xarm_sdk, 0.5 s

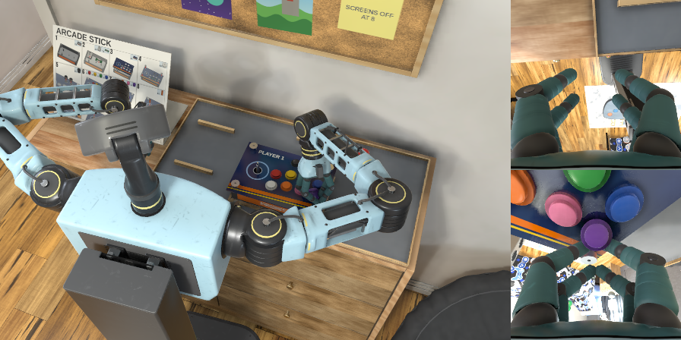R 357 -307 98, -37 -22 -90, 51 -86 0, 15, tips 17 -14 129, 19 17 130, -19 6 128, -19 -7 128. L 332 213 161, 0 0 -100, -17 -98 0, 44, tips 18 30 131, 19 -30 132, -19 -30 131, -19 30 131. Base. Camera -392 -353 1227, 57 17 -81, 26 -96 -1
right.set_servo_cartesian([356.9, -307.3, 97.6, 179.7, 25.3, 30.2])
right.set_gripper_position(112)
right.move_thumb(16.9, -13.7, 129.4)
right.move_index(18.6, 17.1, 130.2)
right.move_middle(-18.6, 6.4, 128.2)
right.move_ring(-18.6, -6.7, 128.0)
left.set_servo_cartesian([331.7, 212.5, 160.8, -180.0, 0.0, -10.0])
left.set_gripper_position(339)
left.move_thumb(18.5, 30.3, 131.2)
left.move_index(18.6, -30.4, 131.5)
left.move_middle(-18.6, -30.2, 131.3)
left.move_ring(-18.6, 30.3, 130.8)
base.move(0.0, 0.0, 0.0)

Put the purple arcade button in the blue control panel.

right.set_servo_cartesian([356.5, -306.2, 97.0, 180.0, 25.9, 30.4])
right.set_gripper_position(364)
right.move_thumb(18.3, -30.7, 130.5)
right.move_index(18.6, 33.0, 130.4)
right.move_middle(-18.6, 26.1, 130.5)
right.move_ring(-18.6, -26.4, 130.3)
left.set_servo_cartesian([333.6, 212.8, 160.4, -180.0, 0.1, -10.0])
left.set_gripper_position(342)
left.move_thumb(18.5, 30.5, 131.2)
left.move_index(18.6, -30.7, 131.5)
left.move_middle(-18.6, -30.5, 131.3)
left.move_ring(-18.6, 30.6, 130.9)
base.move(0.2, 0.1, 0.0)
